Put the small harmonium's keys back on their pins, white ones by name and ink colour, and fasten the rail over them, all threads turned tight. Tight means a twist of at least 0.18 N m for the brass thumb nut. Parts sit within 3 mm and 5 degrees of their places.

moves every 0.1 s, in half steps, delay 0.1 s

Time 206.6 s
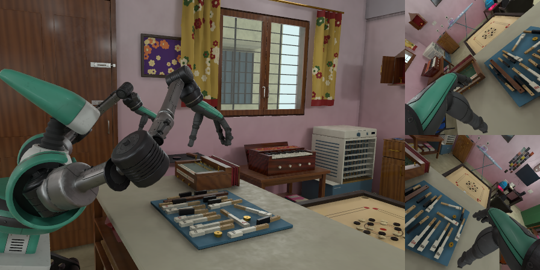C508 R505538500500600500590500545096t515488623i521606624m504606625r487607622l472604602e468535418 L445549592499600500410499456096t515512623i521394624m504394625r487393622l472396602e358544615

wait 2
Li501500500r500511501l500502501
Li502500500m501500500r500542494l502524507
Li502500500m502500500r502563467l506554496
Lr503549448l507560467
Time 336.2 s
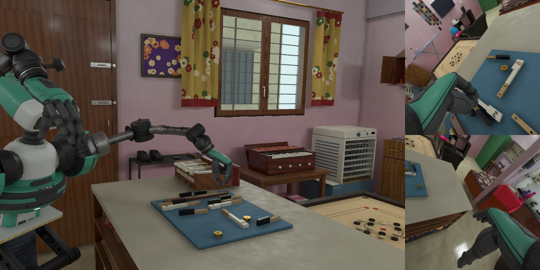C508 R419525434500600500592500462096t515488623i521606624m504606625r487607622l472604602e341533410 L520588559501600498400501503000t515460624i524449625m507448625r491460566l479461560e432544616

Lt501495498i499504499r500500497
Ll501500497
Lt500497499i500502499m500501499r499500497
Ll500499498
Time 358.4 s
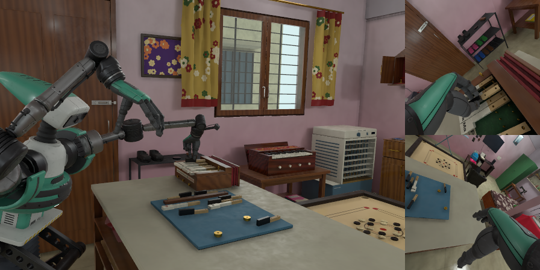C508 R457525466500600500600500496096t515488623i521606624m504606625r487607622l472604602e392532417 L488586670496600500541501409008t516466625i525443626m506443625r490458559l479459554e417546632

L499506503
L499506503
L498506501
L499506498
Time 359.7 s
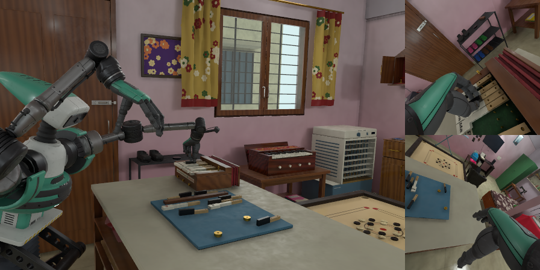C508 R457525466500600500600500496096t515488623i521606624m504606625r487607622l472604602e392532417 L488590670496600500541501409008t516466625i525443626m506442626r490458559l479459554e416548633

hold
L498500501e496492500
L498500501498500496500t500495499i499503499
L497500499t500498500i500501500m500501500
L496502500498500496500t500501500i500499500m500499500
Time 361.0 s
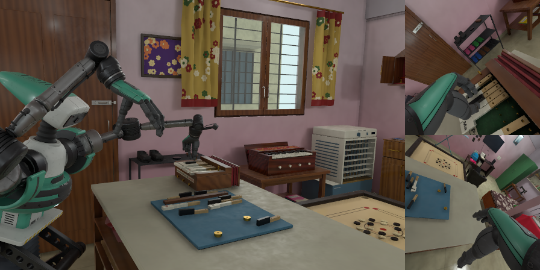C508 R457525466500600500600500496096t515488623i521606624m504606625r487607622l472604602e391532417 L488585667498600499529499404019t515470624i524436625m506436625r490460563l478459557e411544638

L494482432502568499500r500500502
L495490423502578499500m500501500l500501501
L493496419500582500500r500500502e441506539
L495500418500582500500
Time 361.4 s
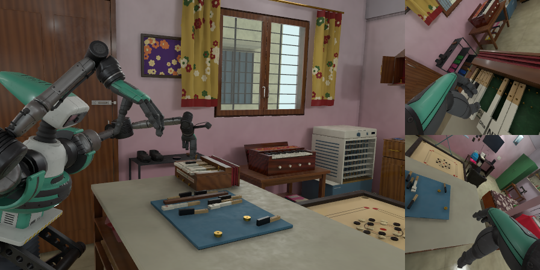C508 R457525466500600500600500496096t515488623i521606624m504606625r487607622l472604602e392532417 L487582651499600501476500403018t515470625i524436625m506437625r490460565l478460558e399545647

L495504418500582500500l501500501
L495506418498582501500
L493510419498582501500l501501501
L495512418498584501500
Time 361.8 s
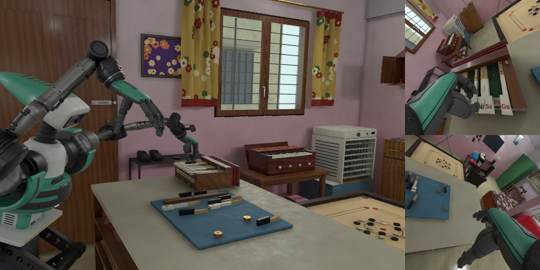C508 R457525466500600500600500496096t515488623i521606624m504606625r487607622l472604602e392533417 L486583636499600501431500428018t515470625i524436625m506437625r490460566l479460559e392548651

L495514418500584500500e473514513
L495516418498582501500e480508509
L495518418498582501500
L495520418498582501500
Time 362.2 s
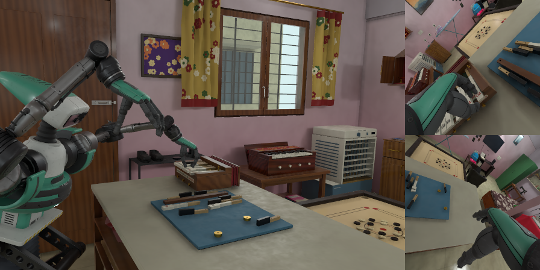C508 R457525466500600500600500496096t515488623i521606624m504606625r487607622l472604602e391532417 L485586619499600502402500480018t515470625i524436625m506437625r490460566l479461560e387551654

L495524418498582501500
L497526419498582501500
L496528420498582501500
L496530422496580502500e533496486
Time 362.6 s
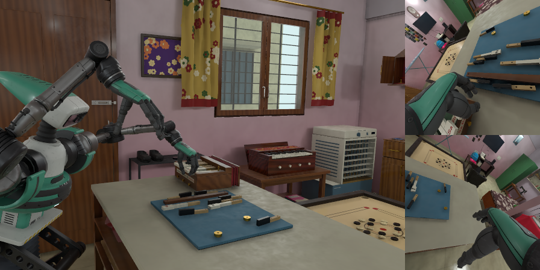C508 R457525466500600500600500496096t515488623i521606624m504606625r487607622l472604602e391532417 L483591602500600502408499539018t515470625i524436625m506437625r490460566l479461560e388553653

L498532430496570502500e539494484
L499532441498558501500e538494482
L497530457498544501500
L500520471498530501500
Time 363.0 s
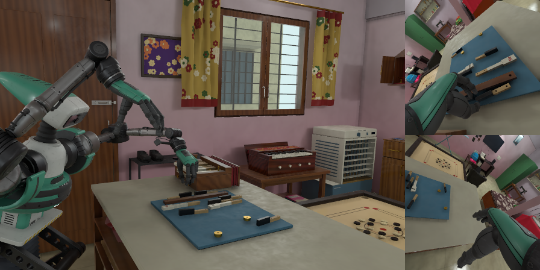C508 R457526466500600500600500496096t515488623i521606624m504606625r487607622l472604602e392533417 L483598587500600501439500579018t515470625i524436625m506437625r490460566l479461560e397552649

L498512486
L498504496500504500500
hold
hold
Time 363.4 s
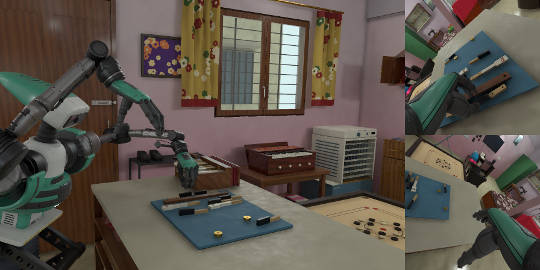C508 R457525466500600500600500496096t515488623i521606624m504606625r487607622l472604602e392532417 L482599586500600500444500583018t515470625i524436625m506437625r490460566l479461560e399552648

hold
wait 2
L500514500
L500532500
L500538500
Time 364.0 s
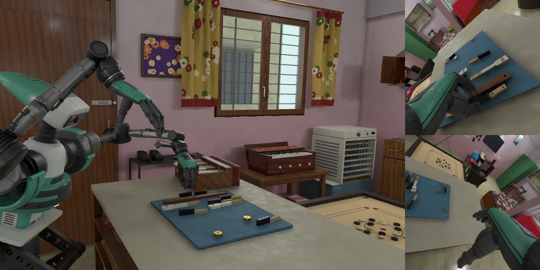C508 R457525466500600500600500496096t515488623i521606624m504606625r487607622l472604602e392532417 L482600586500600500444500583018t515470625i524436625m506437625r490460566l479461560e399552648

L500532500t500496500i500502500m500502500
L500518500t500494500i500505500m500505500
hold
Lt500495500i500505500m500505500
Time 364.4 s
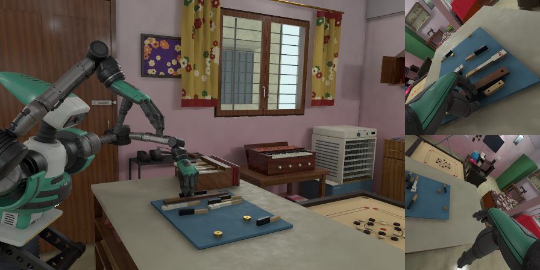C508 R457525466500600500600500496096t515488623i521606624m504606625r487607622l472604602e392533417 L482607586500600500444499583013t515466625i524438625m506439625r490460566l479461560e399554649

Lt500499500i500501500m500501500
Lt500494498i499502499m500502499r500499499l500500499
L498498501t500492497r500500497l500500497
L498482505500494500500i500504499m500504499
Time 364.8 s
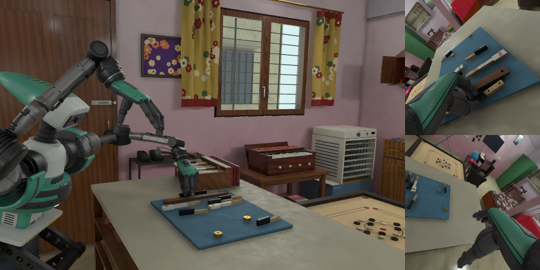C508 R457525466500600500600500496096t515488623i521606624m504606625r487607622l472604602e392533417 L482607586500600500444500583008t515464625i523440625m506441626r490460565l479461558e399554649

L500462513499486498500m500504498r500500497l501500497
L499452536499468498500r500500497
L498452556500448500500l500499498
L497454572500430500500e451496523
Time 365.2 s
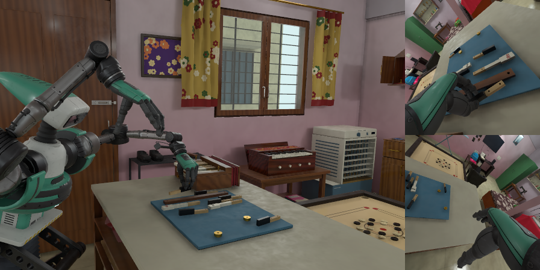C508 R457525466500600500600500496096t515488623i521606624m504606625r487607622l472604602e392533417 L482600591501600500431500572008t515464624i524441626m506441625r490460562l479461556e396554650

L498456580500422500500i499503499r500499498l500499499e452498516
L498460585502418499500e459500512
L498466585502418499500
L500470584502418499500
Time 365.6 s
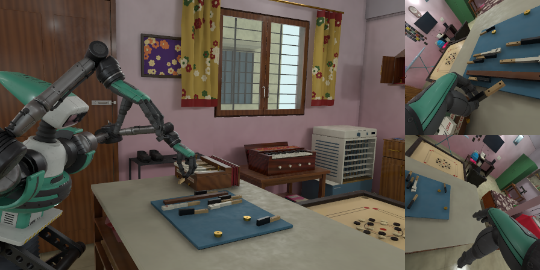C508 R457526466500600500600500496096t515488623i521606624m504606625r487607622l472604602e391532417 L482591608501600501403500524008t515464624i524441626m506441625r490460560l479460554e386553654

L499470587501416502500t501493498r500499499l500500499
L498474585501416502500
L498476585503416501500
L498480585503418501500
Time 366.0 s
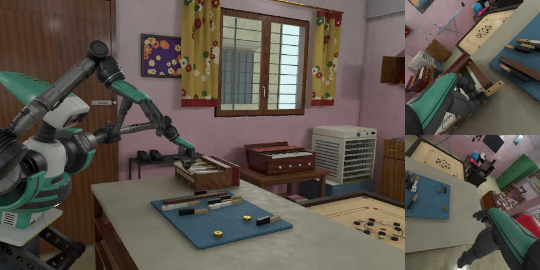C508 R457525466500600500600500496096t515488623i521606624m504606625r487607622l472604602e391532417 L482585626500600501406500465008t516464624i524441626m506441625r490459559l478460553e384554655

L499484587502418504500e524474486
L501488586502416504500
L500488584503416501500
L498494585501418502500
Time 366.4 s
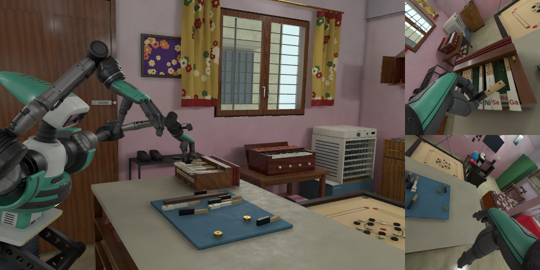C508 R457525466500600500600500496096t515488623i521606624m504606625r487607622l472604602e391532417 L482582644498600501443500418008t516464624i524441626m506441625r490459559l478460553e388549653

L498498585502418504500
L500504584500418504500
L498508580499420503500e552480465
L498512572501430502500e554484464
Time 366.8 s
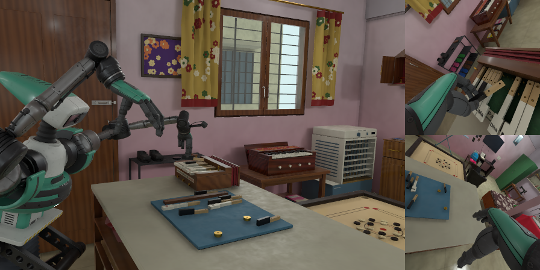C508 R457525466500600500600500496096t515488623i521606624m504606625r487607622l472604602e391532417 L481582662496600499499499400008t516464624i524441626m506441625r490459559l478460553e398547648

L499512560501442502500
L499514545501458502500
L498512529501472502500
L500504513500486500500
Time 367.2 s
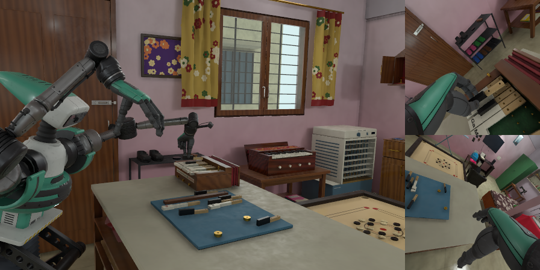C508 R457525466500600500600500496096t515488623i521606624m504606625r487607622l472604602e391532417 L481585674495600498537500407008t516464624i524441626m506441625r490459559l478460553e407545641

hold
L500498500502500499500
hold
hold
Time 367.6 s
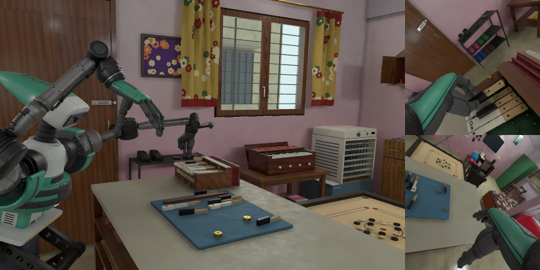C508 R457525466500600500600500496096t515488623i521606624m504606625r487607622l472604602e391532417 L481585675496600498541500409008t516464624i524441626m506441625r490459559l478460553e409545639

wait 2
L502504499
L504508500503502501500
L504508500
L504506500503502501500
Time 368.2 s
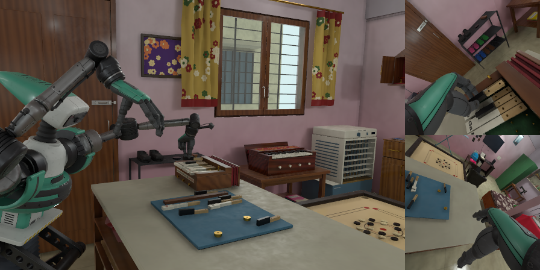C508 R457525466500600500600500496096t515488623i521606624m504606625r487607622l472604602e391532417 L482586675495600499540501408008t516464624i524441626m506441625r490459559l478460553e410546639

L503506501503502501500
L500506500
L498504501
L499504503
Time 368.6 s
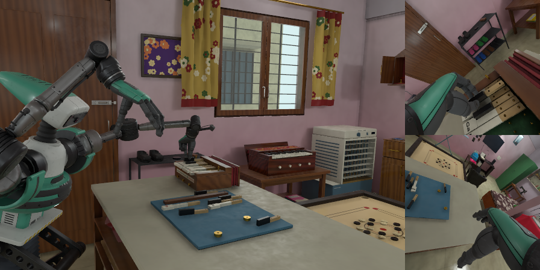C508 R457525466500600500600500496096t515488623i521606624m504606625r487607622l472604602e391532417 L482588675495600501539503408008t516464624i524441626m506441625r490459559l478460553e410546639

L497504504
L497504504500502500500
L500504500
L501504497500502500500
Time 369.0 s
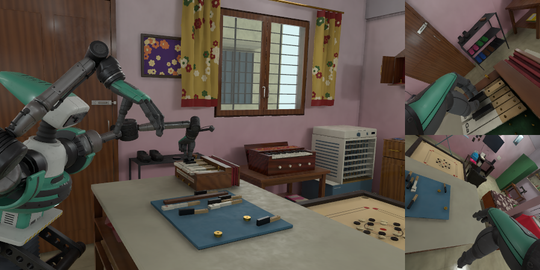C508 R457525466500600500600500496096t515488623i521606624m504606625r487607622l472604602e391532417 L482589675495600501539503408008t516464624i524441626m506441625r490459559l478460553e410547640

L499504498
L498504501
hold
L500500500
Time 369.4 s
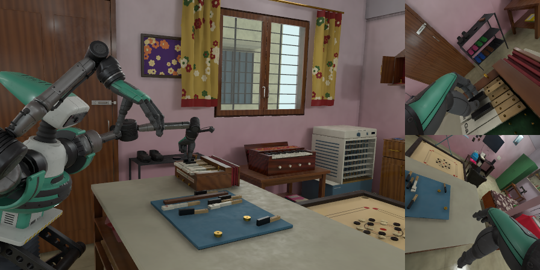C508 R457525466500600500600500496096t515488623i521606624m504606625r487607622l472604602e391532417 L482590675495600501538503407008t516464624i524441626m506441625r490459559l478460553e409547640

hold
hold
hold
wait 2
L497500499501502497500t501497499i500502499m500502499
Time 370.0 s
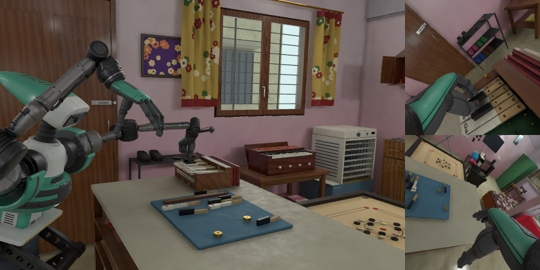C508 R457525466500600500600500496096t515488623i521606624m504606625r487607622l472604602e391532417 L482590675495600501538503407008t516464624i524441626m506441625r490459559l478460553e409547640

Lt499500500i500501500m500501500
L497500499501502497500t500501500i500499500m500499500
Lt500501500i500498500m500498500
L500498500t500502500i500497500m500497500
